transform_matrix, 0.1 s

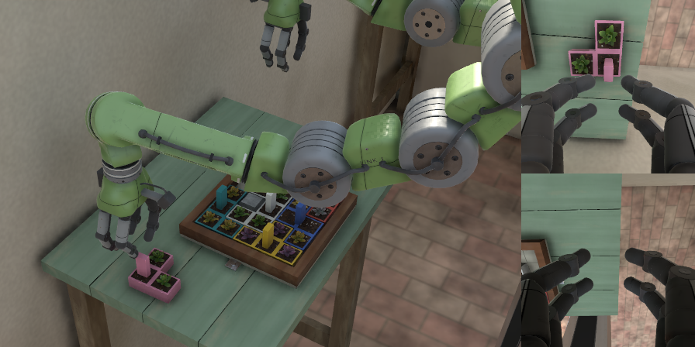R 513 -273 180, 0 0 -100, -20 -98 0, 36, tips 19 -26 147, 18 26 146, -18 26 147, -18 -26 146. L 619 249 101, -1 0 -100, 17 99 0, 26, tips 18 21 147, 18 -21 146, -18 -20 146, -18 21 146. Base. Camera 162 1021 1005, 22 -73 -65, -95 -31 3
right matrix: 0.980 -0.200 -0.005 0.513 -0.200 -0.980 -0.002 -0.273 -0.004 0.003 -1.000 0.180; gripper: 0.036; thumb: 0.019 -0.026 0.147; index: 0.018 0.026 0.146; middle: -0.018 0.026 0.147; ring: -0.018 -0.026 0.146
left matrix: -0.986 0.166 -0.007 0.619 0.166 0.986 0.004 0.249 0.008 0.003 -1.000 0.101; gripper: 0.026; thumb: 0.018 0.021 0.147; index: 0.018 -0.021 0.146; middle: -0.018 -0.020 0.146; ring: -0.018 0.021 0.146
base: 0.000 0.000 0.000

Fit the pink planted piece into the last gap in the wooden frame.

right matrix: 0.980 -0.200 -0.005 0.513 -0.200 -0.980 -0.001 -0.273 -0.005 0.002 -1.000 0.180; ring: -0.018 -0.025 0.146
left matrix: -0.986 0.166 -0.004 0.618 0.166 0.986 -0.001 0.249 0.003 -0.001 -1.000 0.093; gripper: 0.018; thumb: 0.018 0.015 0.146; index: 0.018 -0.017 0.146; middle: -0.018 -0.015 0.146; ring: -0.018 0.017 0.146
